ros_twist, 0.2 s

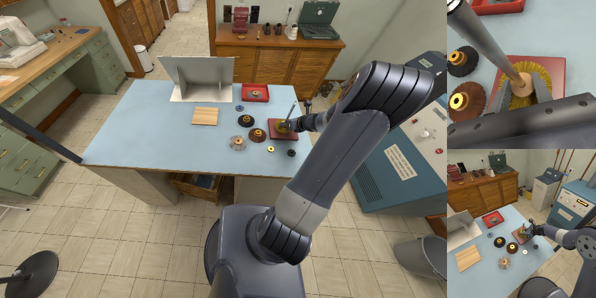R 596 -138 907, 65 27 -71, 38 -93 -1, 38. Base. Head 4 56. Camera 12 158 1492, 56 4 -83, 7 -100 0

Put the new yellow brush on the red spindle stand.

twist: {linear: {x: 0.000, y: 0.000, z: -0.003}, angular: {x: 0.01, y: 0.04, z: 0.00}}
gripper: {position: 0.052}
cmd_vel: {linear: {x: 0.000, y: 0.000}, angular: {z: 0.00}}
head: {pan: 0.00, tilt: 0.00}
